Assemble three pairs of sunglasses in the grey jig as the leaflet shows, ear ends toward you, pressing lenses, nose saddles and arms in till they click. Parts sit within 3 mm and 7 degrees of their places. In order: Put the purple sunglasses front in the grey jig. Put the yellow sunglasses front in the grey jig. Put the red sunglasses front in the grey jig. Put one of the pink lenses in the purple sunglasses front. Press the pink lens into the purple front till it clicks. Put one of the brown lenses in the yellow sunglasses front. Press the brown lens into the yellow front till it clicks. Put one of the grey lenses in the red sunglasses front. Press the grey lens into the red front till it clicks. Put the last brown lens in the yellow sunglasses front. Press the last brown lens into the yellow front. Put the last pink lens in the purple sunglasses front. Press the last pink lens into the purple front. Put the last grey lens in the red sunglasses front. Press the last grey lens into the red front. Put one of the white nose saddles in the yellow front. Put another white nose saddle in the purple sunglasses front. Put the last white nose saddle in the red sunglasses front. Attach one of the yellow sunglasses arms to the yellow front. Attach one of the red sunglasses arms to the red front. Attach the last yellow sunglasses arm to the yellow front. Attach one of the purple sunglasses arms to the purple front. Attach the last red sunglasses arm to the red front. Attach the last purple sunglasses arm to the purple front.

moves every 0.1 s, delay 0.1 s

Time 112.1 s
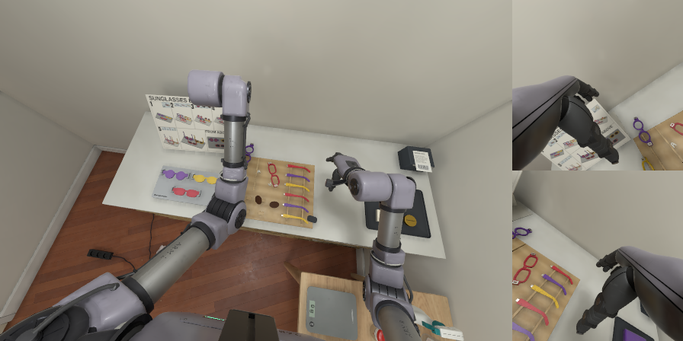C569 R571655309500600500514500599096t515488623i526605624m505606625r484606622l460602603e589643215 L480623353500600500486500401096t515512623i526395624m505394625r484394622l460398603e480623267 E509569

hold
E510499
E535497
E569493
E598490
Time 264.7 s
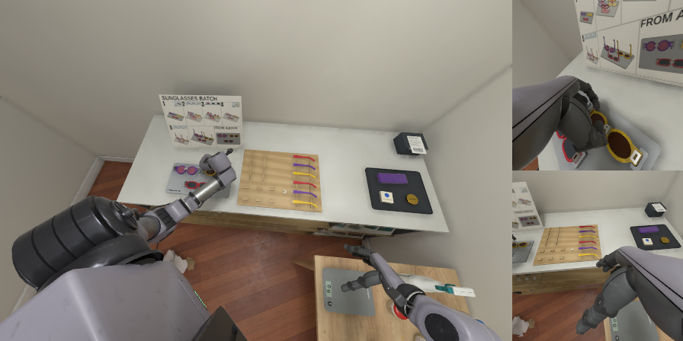C566 R569646234443582497545534583096t515488623i526605624m505606625r484606622l460602603e563640151 L446709348505600506587499450012t515472608i523435610m505457574r489460566l473462559e421650265 E546565

B503458474
B504449468
B504444464
B503446466
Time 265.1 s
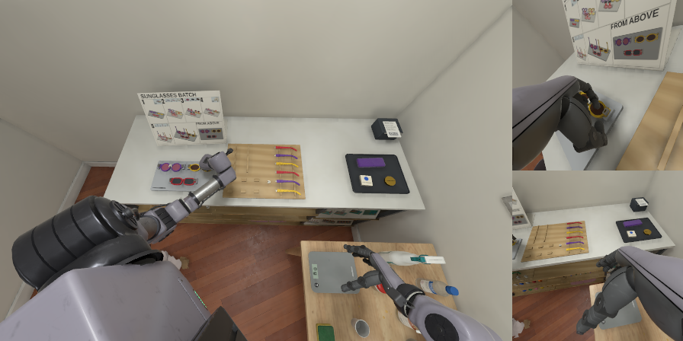C565 R569644238443582498546534582096t515488623i526605624m505606625r484606622l460602603e561637157 L449707354505600505586498449012t515472608i523435610m505457574r489460566l473462559e419647272 E546565

B503453470
B502466478
R498501502 B502481487
hold
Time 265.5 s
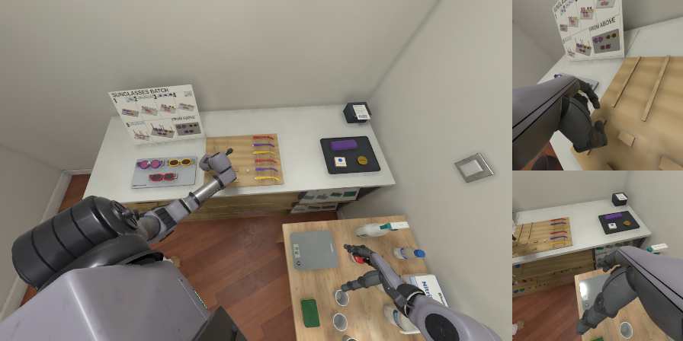C565 R570645241443582497545534583096t515488623i526605624m505606625r484606622l460602603e564639158 L447709355505600506587499450012t515472608i523435610m505457574r489460566l473462559e421649272 E545565

hold
hold
hold
hold
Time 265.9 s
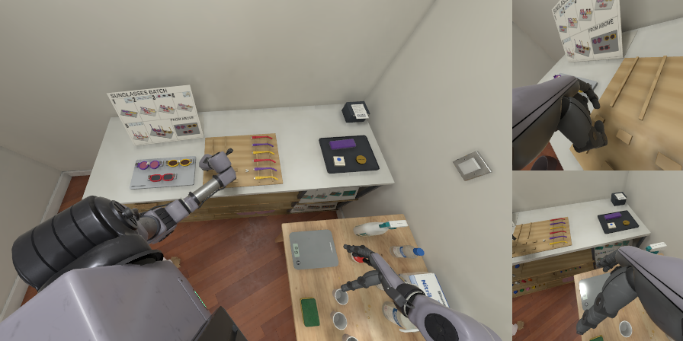C565 R566646241443582497544534583096t515488623i526605624m505606625r484606622l460602603e562639156 L443709354505600506587499451012t515472608i523435610m505457574r489460566l473462559e419650270 E546565

hold
L512500500500504500500
L526500500500508501500
L540500499499512501500
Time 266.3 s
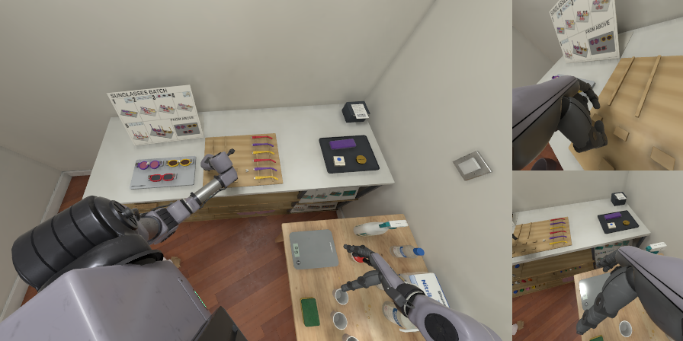C565 R566646241443582496544534583096t515488623i526605624m505606625r484606622l460602603e562639156 L447709354505600506585499447012t515472608i523435610m505457574r489460566l473462559e420650270 E546565

L549500499499516501500
L554501499499523502500
L554504500499529503500
L550514500499531503500
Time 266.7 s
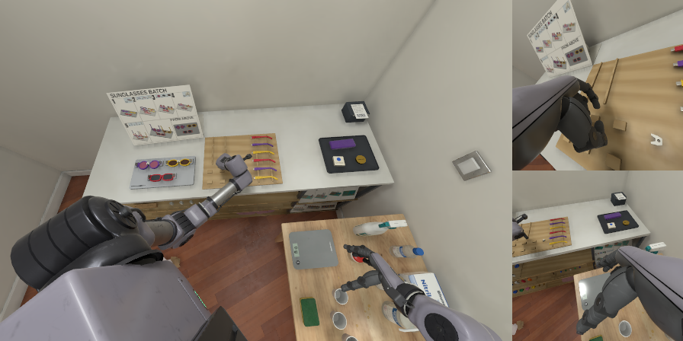C565 R566646241443582496544534583096t515488623i526605624m505606625r484606622l460602603e562639156 L468710354503600502566500425012t515472608i523435610m505457574r489460566l473462559e434653267 E546565

L541522500499528502500
L529521499499521501500
L519515499500514500500
L509508500500508500500
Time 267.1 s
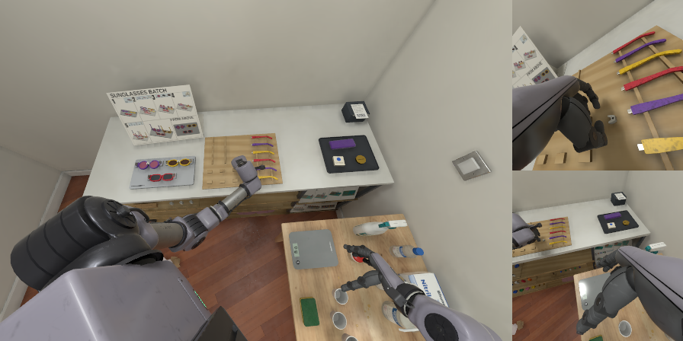C565 R567646241443582496544534583096t515488623i526605624m505606625r484606622l460602603e562639156 L484717353500600500536500407012t515472608i523435610m505457574r489460566l473462559e445653265 E546565

hold
hold
hold
hold
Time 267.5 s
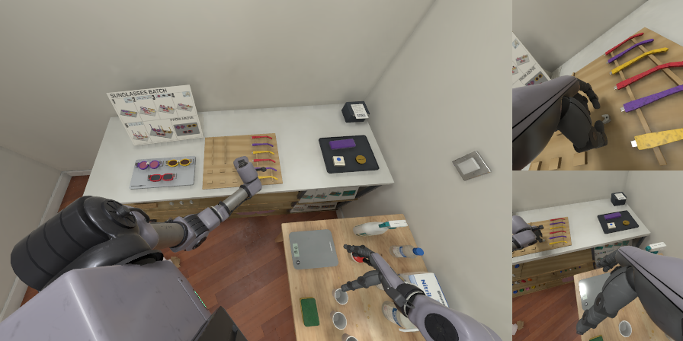C565 R566646241443582496544534583096t515488623i526605624m505606625r484606622l460602603e562639156 L485719353500600500531500405012t515472608i523435610m505457574r489460566l473462559e446653265 E546565

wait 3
L500507501
L500514501
L500514501
L500510500
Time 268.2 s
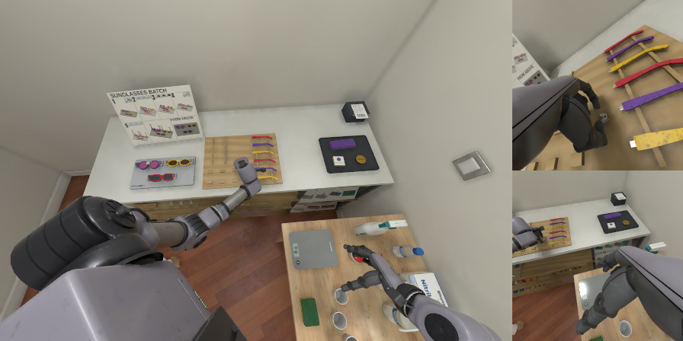C565 R566646241443582496544534583096t515488623i526605624m505606625r484606622l460602603e562639156 L485722354500600500531500405012t515472608i523435610m505457574r489460566l473462559e446653266 E546565

L500506500
hold
hold
hold
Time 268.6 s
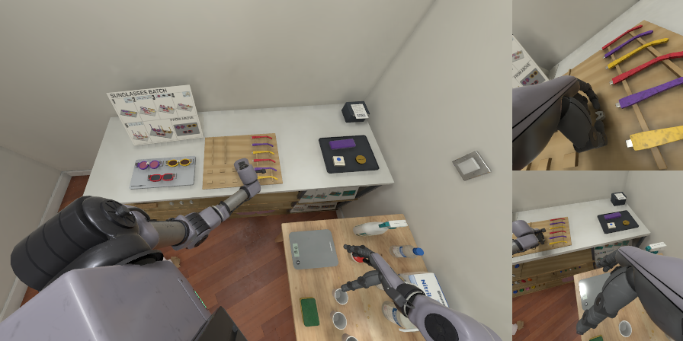C565 R566646241443582496544534583096t515488623i526605624m505606625r484606622l460602603e562639156 L485724354500600500531500405012t515472608i523435610m505457574r489460566l473462559e447653267 E546565

Lt500496500i500504500
Lt500494500i499505500
Li499505500
Li499505500
Li499505500
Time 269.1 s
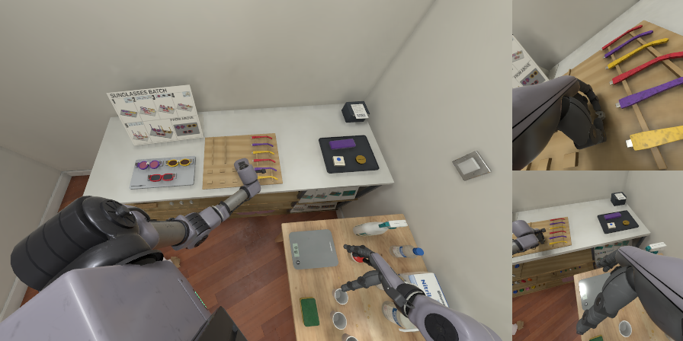C565 R566646241443582496544534583096t515488623i526605624m505606625r484606622l460602603e562639156 L485724354500600500531500405004t515467608i522440610m505457574r489460566l473462559e447653266 E546565

Lt500499500i499505500
Lt500501500i500501499
Lt501498498i500503497m500500498r500500499l500500499
Lt501497498m500500497r500500497l500500497
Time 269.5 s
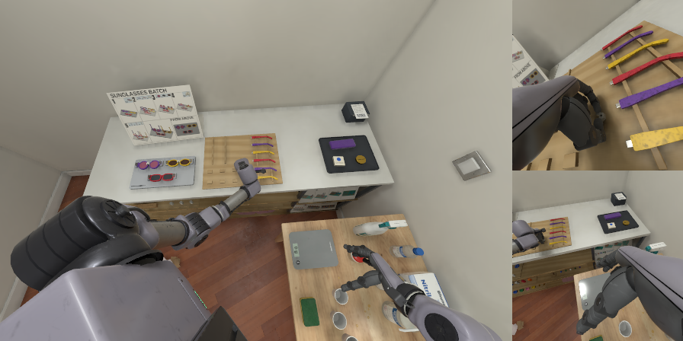C565 R566646241443582496544534583096t515488623i526605624m505606625r484606622l460602603e562639156 L485724354500600500531500405003t515468608i522443610m505457574r489460566l473462559e447653266 E546565

Lt501495498i500504498m500500497
Li500505499m500500497r500500497
Lt501494498i500506498m500500497r500500497l500500498
Lt501494498m500500497l500500498
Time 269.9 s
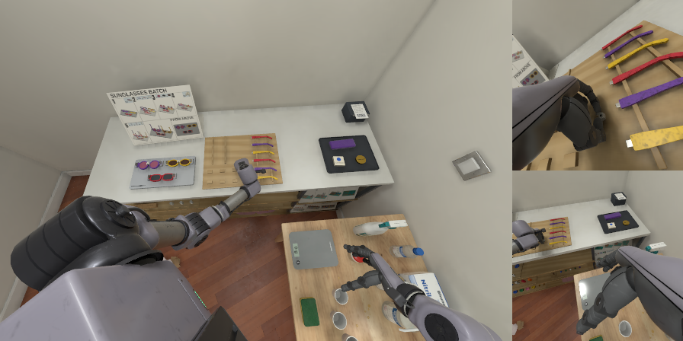C565 R566646241443582496544534583096t515488623i526605624m505606625r484606622l460602603e562639156 L485724354500600500531500405003t515467608i522443610m505457570r489460562l473462556e447653266 E546565

L500496499m500500497r500500497l500500498
L500487499m500500497l500499498
L489479499500496500500m500500497r500499497l500499498
L470475498500490500500t501495499l500499498
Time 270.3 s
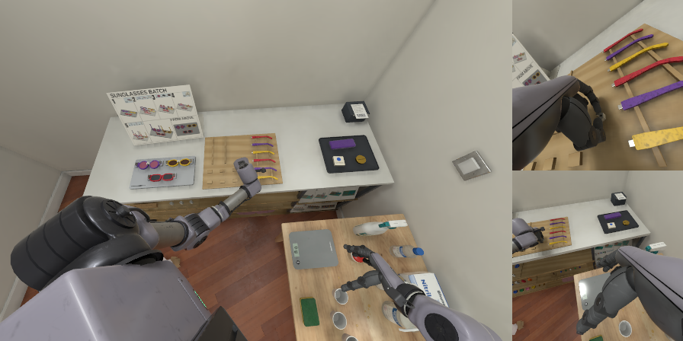C565 R567646241443582496544534583096t515488623i526605624m505606625r484606622l460602603e562639156 L485720354500600500532500405003t515467608i522443610m505457566r489460559l473462554e446653266 E546565

L452477496500483500500m500499498
L441481494500478500500r500499499l500499499
L436487494500474500500i500505497m500499499
L434494494500473500500t501495498
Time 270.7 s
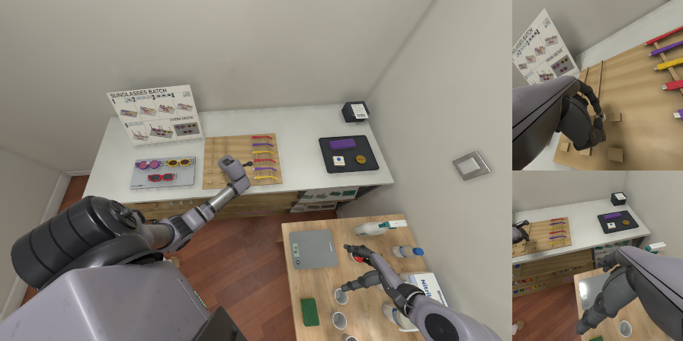C565 R566646241443582497544534583096t515488623i526605624m505606625r484606622l460602603e562639156 L463711351501600500556500417003t515467609i522443610m505456564r488458557l472461552e433653263 E546565

L433498494499471501500
L431500494499470501500
L432500494500470501500m500500501
L432500494500471500500
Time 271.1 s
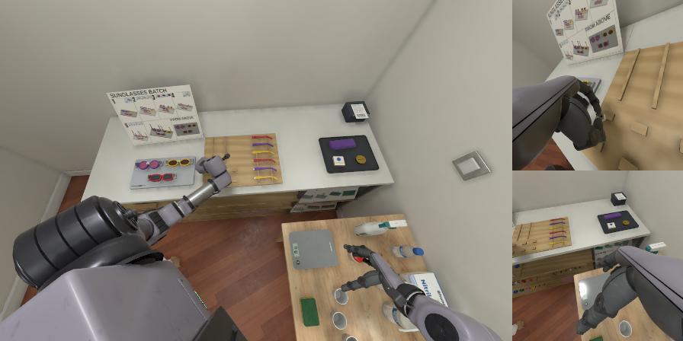C565 R566646241443582497544534583096t515488623i526605624m505606625r484606622l460602603e562639156 L435710349501600500585500448003t515467609i522444610m505455563r488458557l472460552e413649267 E546565

L431500494499470500500
L432500494499471501500
L431501494499470501500
L430501493499470500500
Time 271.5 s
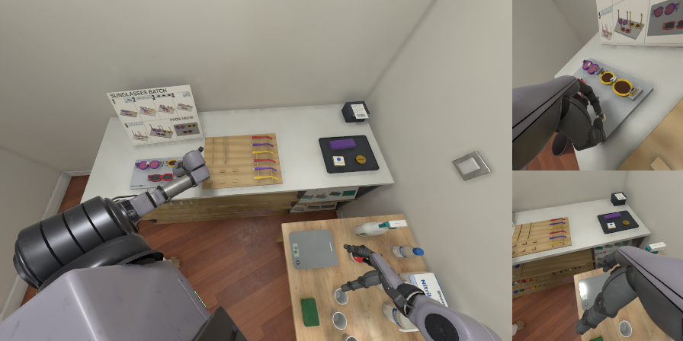C565 R567646241443582497544534583096t515488623i526605624m505606625r484606622l460602603e562639156 L406711345501600500599500488003t515467609i522444610m505455564r488458557l472460552e393638274 E546565

L433504494500473500500
L437511494500477501500
L448515495499483501500
L464512496499489500500
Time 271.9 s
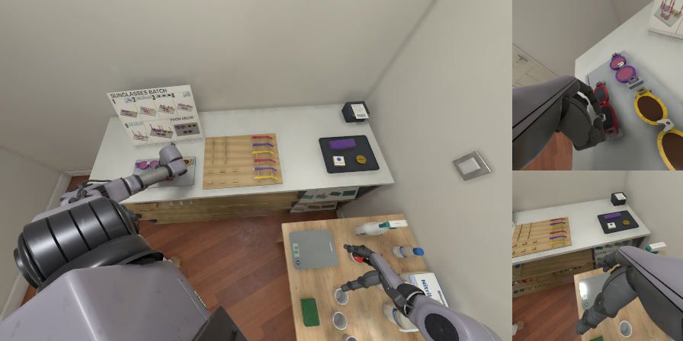C565 R566646241443582497544534583096t515488623i526605624m505606625r484606622l460602603e562639156 L378714343500600500597500525003t515467609i522444610m505455564r488458557l472460552e380624282 E546565

L478507498500493500500
L491503499
L499501500
hold
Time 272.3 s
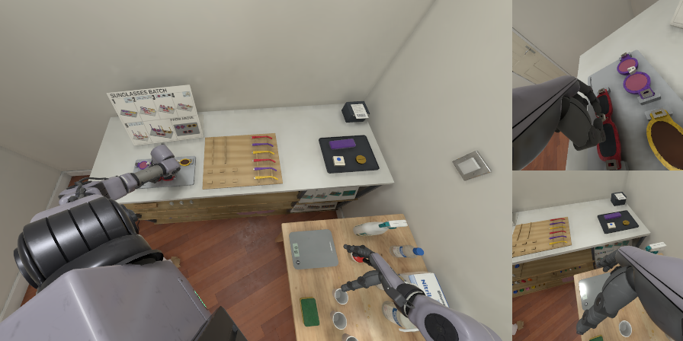C565 R567646241443582497544534583096t515488623i526605624m505606625r484606622l460602603e562639156 L370717342500600500594500533003t515467609i522444610m505455564r488458557l472460552e379622284 E546565

hold
hold
L500500500
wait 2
L499502500508497498500
L498503500514494496500
L497503499511495497500
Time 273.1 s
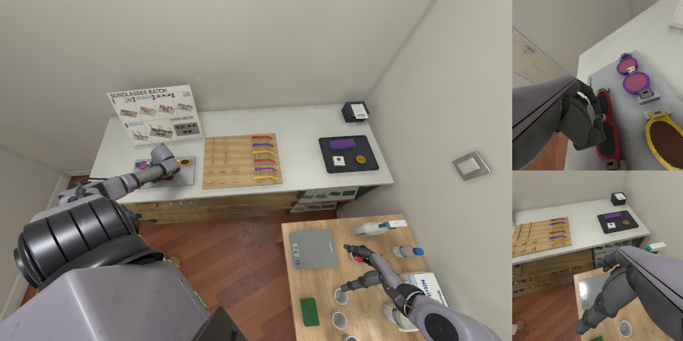C565 R567646241443582497544534583096t515488623i526605624m505606625r484606622l460602603e562639156 L370717342501600504594498535003t515467609i522444610m505455564r488458557l472460552e378622283 E546565

L499502500
L501503500
L500503500
L500503500
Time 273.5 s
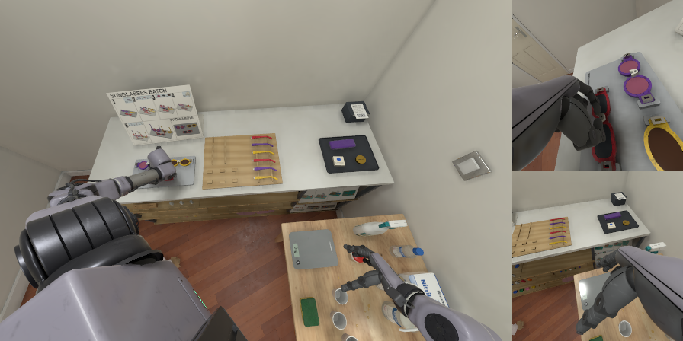C565 R566646241443582497544534583096t515488623i526605624m505606625r484606622l460602603e562639156 L370719342503599514592492538003t515467609i522444610m505455564r488458557l472460552e376620281 E546565

L500503500
hold
hold
Lt502495497i500504498r500500501
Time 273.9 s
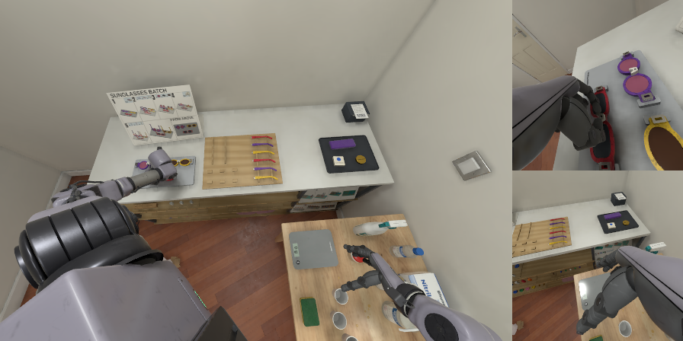C565 R566646241443582496544534583096t515488623i526605624m505606625r484606622l460602603e562639156 L370720342503599514592492538003t515467609i522444610m505455564r488458557l472460552e377621281 E546565

hold
hold
L500501500t502490496i499508496m500500501l500500501
L500502500t503485493i499513492
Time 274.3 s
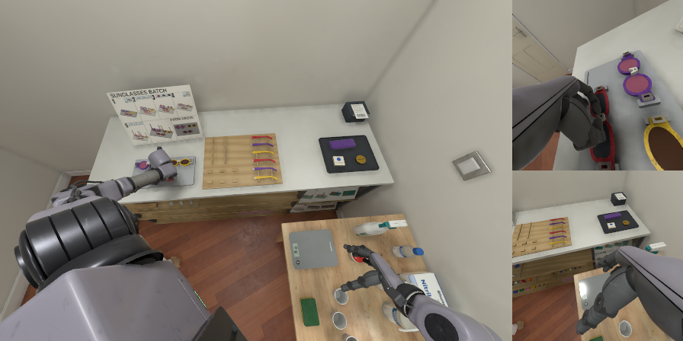C565 R566646241443582496544534583096t515488623i526605624m505606625r484606622l460602603e562639156 L370720342503599514592492538003t515467608i522443610m505455564r488458557l472460552e377621281 E546565

L500503500t504482491i499515490m500500499
L500505500i499516490r500499499l500500499
L501506500
L501507499
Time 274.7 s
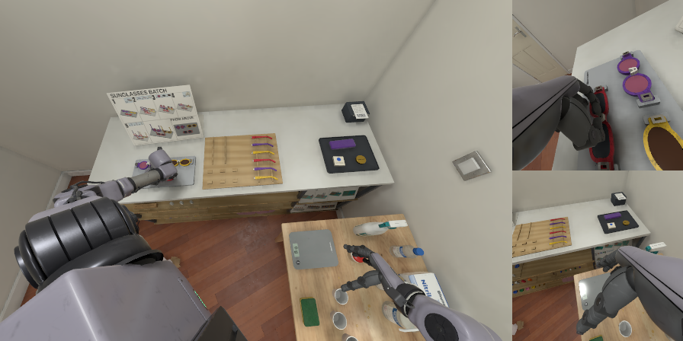C565 R566646241443582497544534583096t515488623i526605624m505606625r484606622l460602603e562639156 L369720343503599514592492538002t514466608i522444609m505455564r488458557l472460552e378622281 E546565

L501508499i499514492m500499499r500500499
L501508499t504483492i499515491l500499499
hold
hold
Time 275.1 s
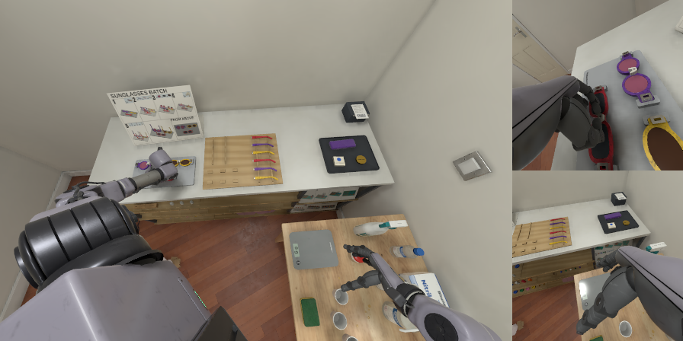C565 R566646241443582497544534583096t515488623i526605624m505606625r484606622l460602603e562639156 L369721343503599514592492538002t513467607i522445608m505455563r488457556l472460551e378623281 E546565

L502505499
L502502498
hold
L501502499
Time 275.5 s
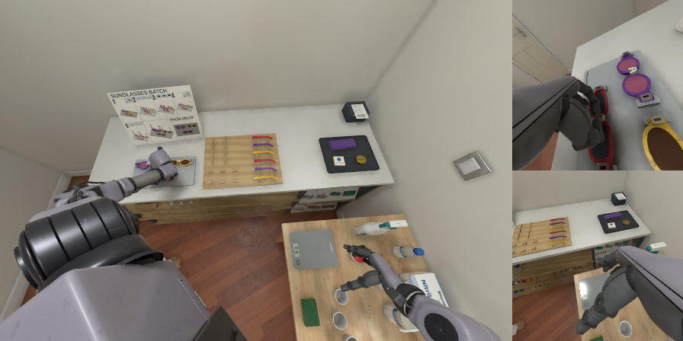C565 R566646241443582497544534583096t515488623i526605624m505606625r484606622l460602603e562639156 L369720343503599514592492538002t513467608i522445608m505455563r488457556l472459551e378622281 E546565

hold
Lt504485493i500508497
hold
L499500499i499509495
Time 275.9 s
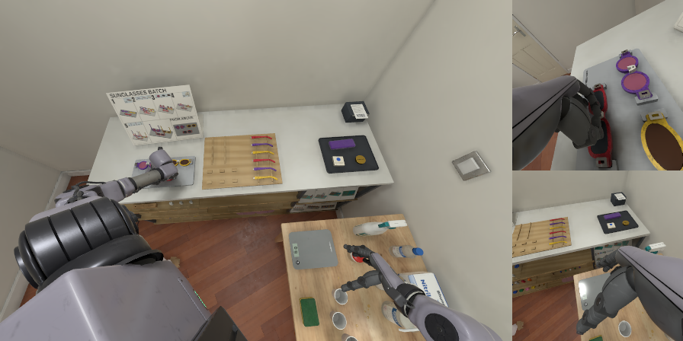C565 R567646241443582497544534583096t515488623i526605624m505606625r484606622l460602603e562639156 L370721343504599514592491538000t514462607i521453605m505455563r488457556l472459551e378622281 E546565

Lt504484492i499510494
Lt504484492
Lt504483492i499511493
hold
Lt504490495i500504497m500501503r500501502l500501502
Lt503502499i501492501m500501506r500503506l501503505
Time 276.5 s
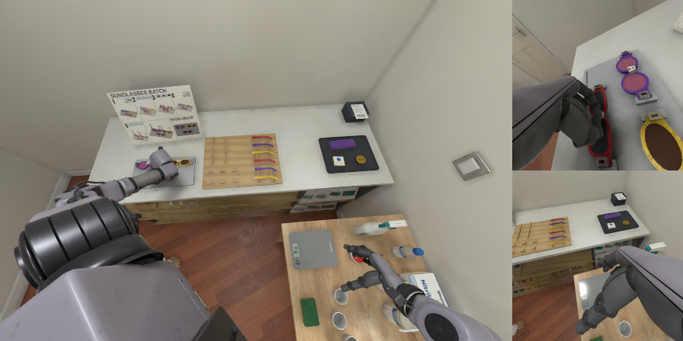C565 R567646241443582497544534583096t515488623i526605624m505606625r484606622l460602603e562639156 L371720343503599514592491538000t513461608i521453607m505455563r488457556l472459551e378622281 E546565

Lt502509500i502484502m500501509r500501507l501504507
Lt502510501i502483503m500500506r500500507l501502506
Li501484504m500500505r500500505l500500504
Lt500503501i501489504m500501503r500501503
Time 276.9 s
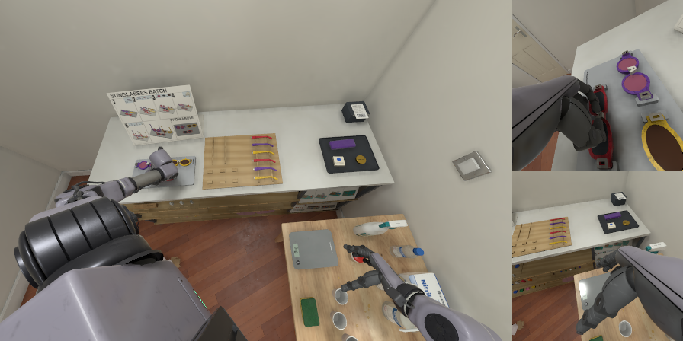C565 R566646241443582497544534583096t515488623i526605624m505606625r484606622l460602603e562639156 L370720343503599514592492538006t516469608i522441607m505456572r489459564l473463558e378622281 E546565

Li501491504
L499502499
Li500502500
Li500505499
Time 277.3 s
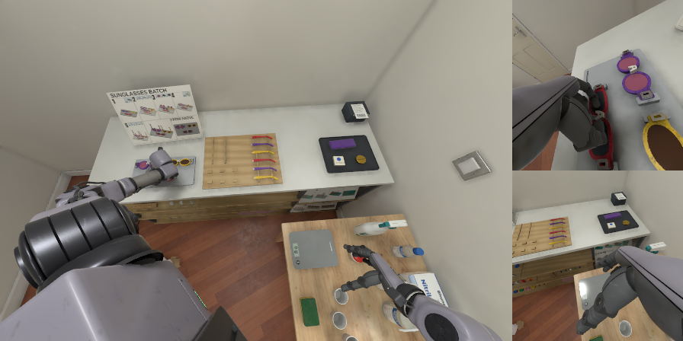C565 R566646241443582496544534583096t515488623i526605624m505606625r484606622l460602603e562639156 L370721343503599514592492538012t516471609i523431611m505457574r489460566l473463559e378623281 E546565

hold
Li500503499
L500498500
L498489500
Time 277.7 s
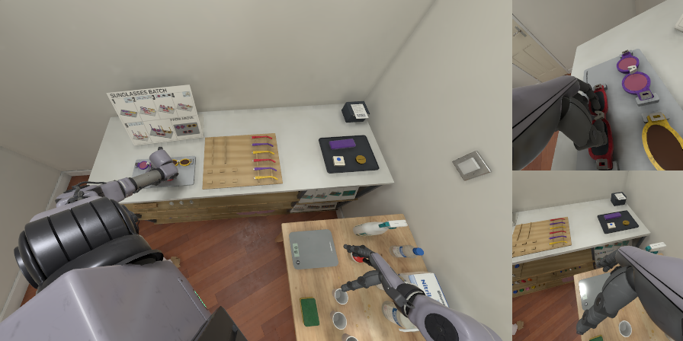C565 R567646241443582496544534583096t515488623i526605624m505606625r484606622l460602603e562639156 L370721343503599514592492538009t516471609i522437610m505457574r489460566l473463559e378623281 E546565

L497481499
L497477500
L499478500
L500482500
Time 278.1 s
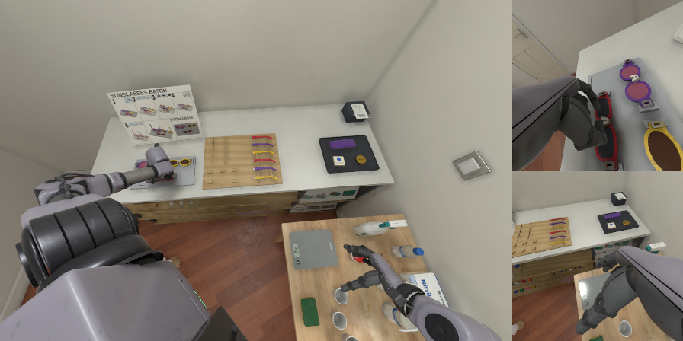C565 R567646241443582497544534583096t515488623i526605624m505606625r484606622l460602603e562639156 L369713343503599514592492538009t516471609i522437610m505457574r489460566l473463559e372614284 E546565

L500489500
L501495499
L501498500
hold
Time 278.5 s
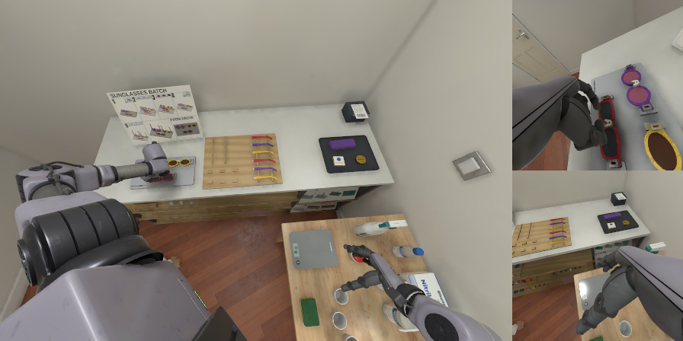C565 R566646241443582497544534583096t515488623i526605624m505606625r484606622l460602603e562639156 L369708342503599514592492538009t516471609i522437610m505457574r489460566l473463559e369605288 E546565

hold
Li500500501
Lt499503504i500495507
Lt499515513i501481515
Lt500529515i503467514
Lt501534510i503467507
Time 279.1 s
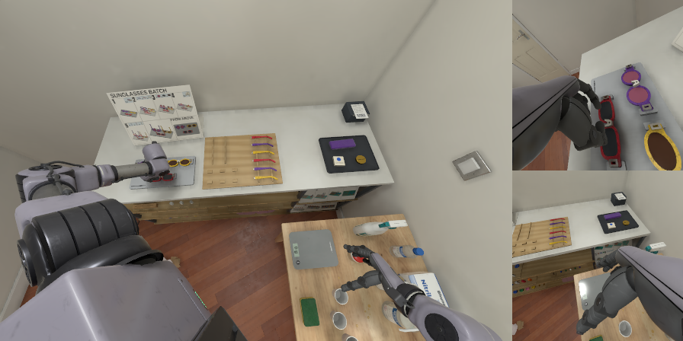C565 R566646241443582496544534583096t515488623i526605624m505606625r484606622l460602603e562639156 L370708343503599514592492538017t515475614i523430618m505457574r489460566l473463559e369605288 E546565

Lt501526502i502481500
Li501491498
Lt500506498
hold
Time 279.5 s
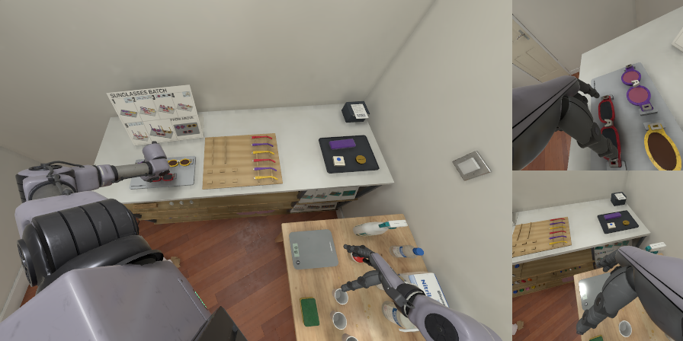C565 R566646241443582496544534583096t515488623i526605624m505606625r484606622l460602603e562639156 L370708343503599514592492538067t515509624i526398625m505457574r489460566l473463559e369605288 E546565

hold
hold
hold
L510497500497507503500t500492502i500506502
L523494501493514505500t500488502i499510501
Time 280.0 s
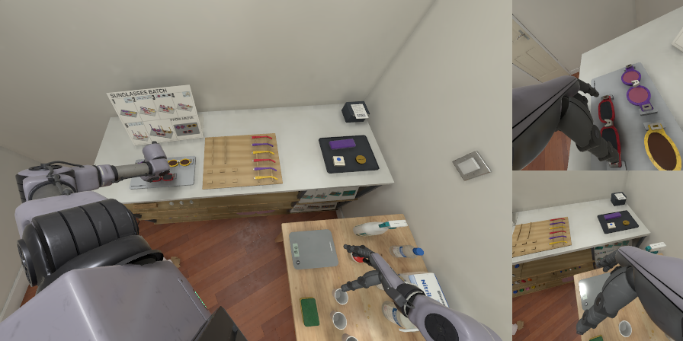C565 R566646241443582496544534583096t515488623i526605624m505606625r484606622l460602603e562639156 L370708343503599514592492538071t515512623i526395624m505457574r489460566l473463559e369605288 E546565

L537494503490522508500t500486501i499512501
L546493504488527510500t500487500i499511500
L556496502487528510500t500489500i499510500
L559499503488526510500t500490500i499510500
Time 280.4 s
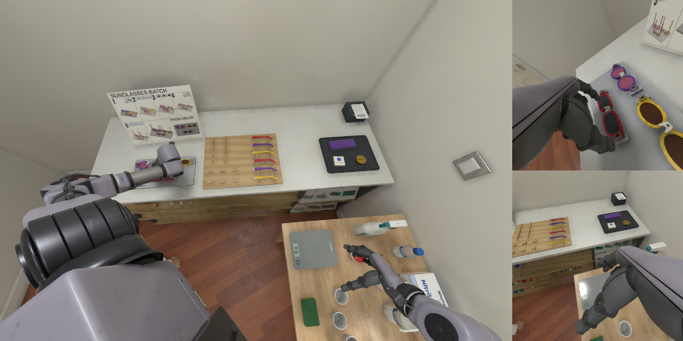C565 R566646241443582496544534583096t515488623i526605624m505606625r484606622l460602603e562639156 L383705343495600500599505509050t515497624i525408626m505457574r489460566l473463559e376619283 E546565

L559501502491521509500t500489500i499511500
L554501501493516506500t500489500i499511500
L541501501495511504500t500490500i499511500
L527501501497507503500t500492500i499511500
